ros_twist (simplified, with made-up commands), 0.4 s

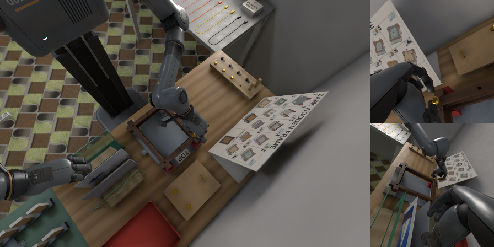R 455 -258 245, 0 1 -100, 34 94 1, 31, tips 17 23 123, 26 70 125, 6 70 124, -13 40 67. L 588 130 86, 0 0 -100, -96 -29 0, 10, tips 17 -27 107, 26 -65 109, 6 -43 71, -13 -42 62. Base. Camera 697 -61 805, -23 26 -94, 67 74 4

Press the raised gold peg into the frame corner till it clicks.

right_twist: {linear: {x: 0.000, y: 0.000, z: 0.000}, angular: {x: 0.00, y: 0.00, z: 0.00}}
right_gripper: {position: 0.030}
right_thumb: {thumb_x: 0.000, thumb_y: 0.000, thumb_z: 0.000}
right_index: {index_x: 0.000, index_y: 0.000, index_z: 0.000}
right_middle: {middle_x: 0.000, middle_y: 0.000, middle_z: 0.000}
right_ring: {ring_x: 0.000, ring_y: 0.000, ring_z: 0.000}
left_twist: {linear: {x: 0.000, y: 0.000, z: 0.000}, angular: {x: 0.00, y: 0.00, z: 0.00}}
left_gripper: {position: 0.002}
left_thumb: {thumb_x: 0.001, thumb_y: -0.009, thumb_z: -0.002}
left_index: {index_x: 0.000, index_y: 0.017, index_z: 0.000}
left_middle: {middle_x: 0.000, middle_y: 0.000, middle_z: 0.004}
left_ring: {ring_x: 0.000, ring_y: 0.002, ring_z: 0.005}
cmd_vel: {linear: {x: 0.000, y: 0.000}, angular: {z: 0.000}}
